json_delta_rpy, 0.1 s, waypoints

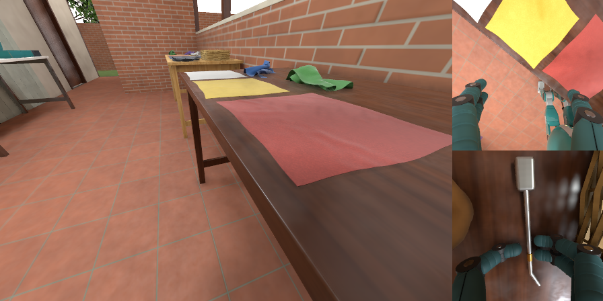R 590 -357 1, -6 4 -100, -86 51 7, 17, tips 0 -17 130, 12 17 131, -12 17 131. L 462 340 226, 0 0 -100, 0 -100 0, 126, tips 0 75 145, 12 -74 147, -12 -74 147. Base. Head 34 34. Camera 166 50 108, 68 47 -56, 57 -82 0

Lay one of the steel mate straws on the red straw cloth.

{"right": {"position": {"x": -0.3, "y": 0.2, "z": -1.3}, "rotation": {"roll": 0.0, "pitch": 0.2, "yaw": 0.0}, "grip": 0.07, "thumb": {"thumb_x": 0.0, "thumb_y": 4.0, "thumb_z": 0.0}, "index": {"index_x": 0.0, "index_y": -5.0, "index_z": 0.0}, "middle": {"middle_x": 0.0, "middle_y": -5.0, "middle_z": 0.0}}, "left": {"position": {"x": 0.7, "y": -0.3, "z": -0.6}, "rotation": {"roll": -0.1, "pitch": -0.1, "yaw": 0.0}}, "base": {"forward": -0.2, "left": -0.1, "turn_left": 0.0}, "head": {"pan": -0.7, "tilt": -0.9}}
